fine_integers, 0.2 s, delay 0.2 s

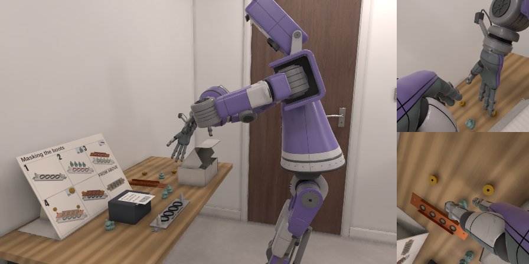R 572 -61 185, 9 100 -1, 15 -3 -99, 49, tips 69 87 87, 34 146 93, 6 157 97, -23 148 93. L 428 -45 247, 10 -2 -99, -98 18 -10, 96, tips 17 11 124, 21 -107 124, 4 -108 125, -13 -110 121. Base. Camera -20 1244 511, 33 -93 -19, -94 -33 -1
57205,-6069,18503,-15855,-491,-1876,4942,6910,8747,8671,3405,14639,9284,596,15738,9714,-2303,14829,9293,42799,-4497,24714,-19609,23654,-1187,9600,1707,1086,12355,2135,-10683,12367,411,-10809,12517,-1289,-11014,12085,0,0,0

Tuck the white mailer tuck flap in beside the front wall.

57130,-5881,18351,-15855,-491,-1875,4933,6921,8722,8608,3369,14627,9289,595,15781,9742,-2300,14864,9315,42683,-4664,24617,-19736,23491,-1216,9600,1527,898,12357,2123,-10079,12457,411,-10312,12514,-1252,-10414,12133,-5,-15,0
